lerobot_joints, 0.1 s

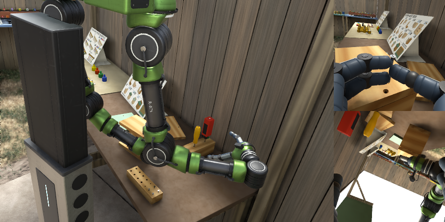R joints 63 4 89 92 -101 144, 395 -401 1129, 31 87 -38, -86 9 -50, 126, tips 0 -75 145, 12 74 147, -12 74 146. L joints -70 9 60 -91 -89 -157, 394 -7 1047, 53 85 -2, 85 -53 3, 0, tips 0 8 130, 12 -6 130, -12 -6 130. Torso joints 828. Base. Camera -516 -739 1781, 71 51 -48, 62 -77 11
{"right_j1.pos": 63.4, "right_j2.pos": 4.4, "right_j3.pos": 88.8, "right_j4.pos": 92.4, "right_j5.pos": -101.1, "right_j6.pos": 144.3, "right_grip.pos": 100, "right_thumb_x.pos": 0.0, "right_thumb_y.pos": -74.8, "right_thumb_z.pos": 145.3, "right_index_x.pos": 11.5, "right_index_y.pos": 73.9, "right_index_z.pos": 146.6, "right_middle_x.pos": -11.5, "right_middle_y.pos": 74.0, "right_middle_z.pos": 146.2, "left_j1.pos": -70.3, "left_j2.pos": 8.9, "left_j3.pos": 60.4, "left_j4.pos": -90.9, "left_j5.pos": -88.8, "left_j6.pos": -157.3, "left_grip.pos": 0, "left_thumb_x.pos": 0.0, "left_thumb_y.pos": 8.3, "left_thumb_z.pos": 129.8, "left_index_x.pos": 11.5, "left_index_y.pos": -6.3, "left_index_z.pos": 130.4, "left_middle_x.pos": -11.5, "left_middle_y.pos": -6.3, "left_middle_z.pos": 130.2, "t1.pos": 827.9, "forward.pos": 0.0, "left.pos": 0.0, "turn_left.pos": 0.0}

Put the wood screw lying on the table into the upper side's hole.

{"right_j1.pos": 63.4, "right_j2.pos": 4.4, "right_j3.pos": 88.8, "right_j4.pos": 92.4, "right_j5.pos": -101.1, "right_j6.pos": 144.4, "right_grip.pos": 100, "right_thumb_x.pos": 0.0, "right_thumb_y.pos": -74.9, "right_thumb_z.pos": 145.3, "right_index_x.pos": 11.5, "right_index_y.pos": 74.0, "right_index_z.pos": 146.7, "right_middle_x.pos": -11.5, "right_middle_y.pos": 73.4, "right_middle_z.pos": 146.4, "left_j1.pos": -70.4, "left_j2.pos": 9.3, "left_j3.pos": 58.8, "left_j4.pos": -90.8, "left_j5.pos": -88.9, "left_j6.pos": -156.1, "left_grip.pos": 0, "left_thumb_x.pos": 0.0, "left_thumb_y.pos": 6.3, "left_thumb_z.pos": 128.8, "left_index_x.pos": 11.5, "left_index_y.pos": -4.3, "left_index_z.pos": 128.9, "left_middle_x.pos": -11.5, "left_middle_y.pos": -5.3, "left_middle_z.pos": 129.2, "t1.pos": 827.9, "forward.pos": 0.0, "left.pos": 0.0, "turn_left.pos": 0.0}
